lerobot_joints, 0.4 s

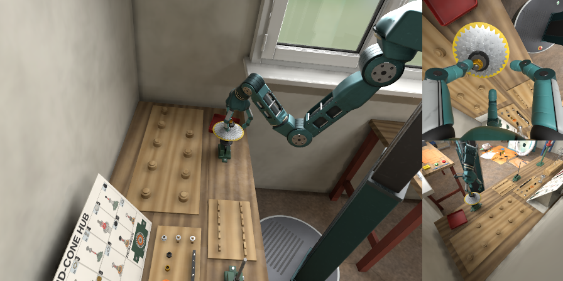R joints -25 18 115 -31 -103 -144, 469 119 211, 0 0 -100, -90 45 0, 77, tips 0 -49 153, 39 23 152, -40 23 152. Torso joints 728. Base. Camera -7 928 914, 44 -61 -66, -75 -65 11
{"j1.pos": -24.9, "j2.pos": 18.3, "j3.pos": 114.7, "j4.pos": -31.0, "j5.pos": -102.9, "j6.pos": -143.9, "grip.pos": 52, "thumb_x.pos": 0.0, "thumb_y.pos": -48.8, "thumb_z.pos": 152.6, "index_x.pos": 39.3, "index_y.pos": 22.7, "index_z.pos": 152.3, "middle_x.pos": -39.5, "middle_y.pos": 22.8, "middle_z.pos": 152.2, "t1.pos": 727.8, "forward.pos": 0.0, "left.pos": 0.0, "turn_left.pos": 0.0}

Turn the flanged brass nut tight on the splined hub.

{"j1.pos": -25.1, "j2.pos": 16.1, "j3.pos": 118.1, "j4.pos": -31.5, "j5.pos": -104.3, "j6.pos": -144.5, "grip.pos": 41, "thumb_x.pos": 0.0, "thumb_y.pos": -40.3, "thumb_z.pos": 151.6, "index_x.pos": 39.1, "index_y.pos": 23.1, "index_z.pos": 152.1, "middle_x.pos": -39.0, "middle_y.pos": 22.5, "middle_z.pos": 151.8, "t1.pos": 727.9, "forward.pos": 0.1, "left.pos": 0.0, "turn_left.pos": 0.0}
